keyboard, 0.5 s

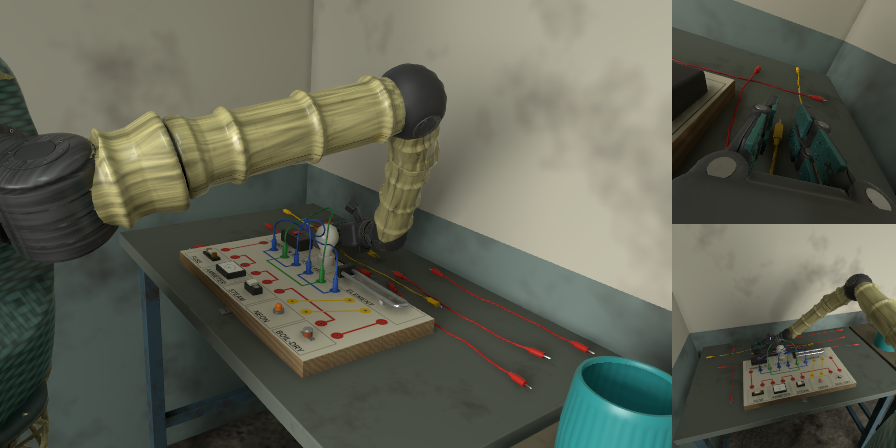R 21 526 1452, -54 31 78, 82 1 57, 26. Base. Camera 566, 2 33 95, 100 -5 0

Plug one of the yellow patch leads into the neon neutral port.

> d1 f13 s1 x3
